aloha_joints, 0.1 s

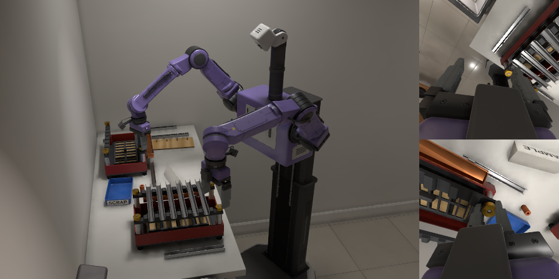R joints 148 12 -11 93 13 -62 173, 523 -373 1034, 0 1 -100, -19 98 1, 25. L joints 141 18 17 64 5 -97 36, 602 301 1161, 0 0 -100, 0 -100 0, 94. Torso joints 782. Base. Camera 1299 1227 1975, -52 -72 -46, -81 59 -1
[2.459, 0.313, 0.296, 1.115, 0.087, -1.700, 0.633, 1.00, 2.581, 0.205, -0.192, 1.628, 0.226, -1.088, 3.012, 0.27, 0.782, 0.000, 0.000, 0.000]

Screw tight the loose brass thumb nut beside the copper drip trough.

[2.464, 0.312, 0.296, 1.120, 0.086, -1.699, 0.635, 1.00, 2.537, 0.026, -0.335, 1.630, 0.509, -1.100, 3.020, 0.00, 0.782, 0.000, 0.000, 0.000]
